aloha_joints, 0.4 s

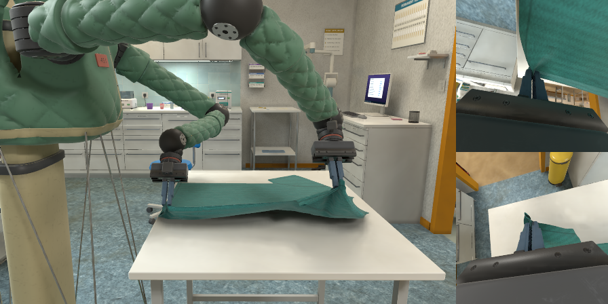R joints 94 30 -122 86 73 -95 -31, 855 -296 962, -1 -65 -76, -100 1 0, 3. L joints 58 23 -104 127 35 -50 24, 379 -198 874, 0 -65 -76, 100 -1 0, 5. Torso joints 805. Base. Camera 561 -1174 1228, 0 98 -20, 100 0 0
[1.012, 0.400, -1.815, 2.215, 0.611, -0.880, 0.411, 0.04, 1.643, 0.524, -2.129, 1.499, 1.279, -1.655, -0.543, 0.03, 0.805, 0.000, 0.000, 0.000]

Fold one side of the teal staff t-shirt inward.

[1.015, 0.386, -1.822, 2.201, 0.611, -0.883, 0.416, 0.06, 1.630, 0.539, -2.134, 1.491, 1.266, -1.631, -0.554, 0.00, 0.807, 0.000, 0.000, 0.000]
